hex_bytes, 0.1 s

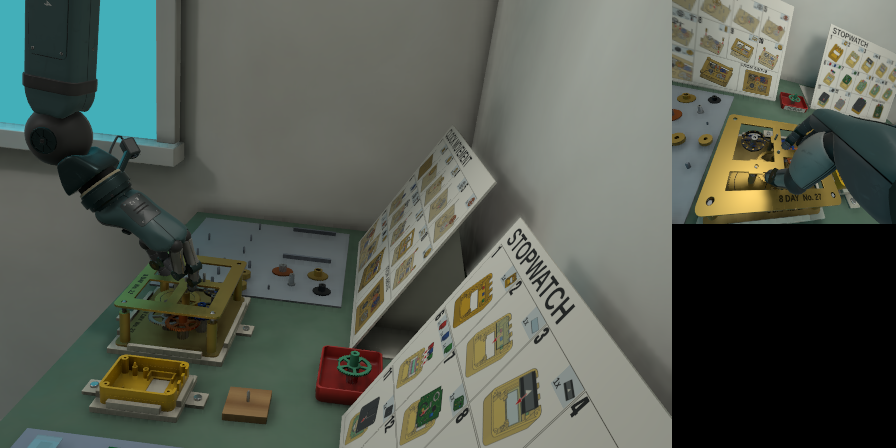R -185 356 726, 18 93 32, 86 1 -51, 22, tips 15 22 124, 14 72 125, 7 45 63. Base. Camera 1230, 3 33 94, 100 -10 0

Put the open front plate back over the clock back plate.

7F77FB81D800800800EE5800800800800800800800800800800800800
